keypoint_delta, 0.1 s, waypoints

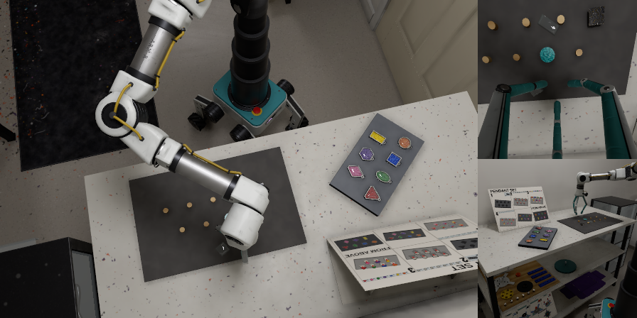R 0 1185 133, 0 100 0, 93 0 -36, 50, tips 0 -31 199, 27 16 199, -27 16 199. Base. Camera 1242, -1 95 31, 100 1 0

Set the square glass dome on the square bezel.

R470498488495501499505501499i500500500m500500500 B500499500
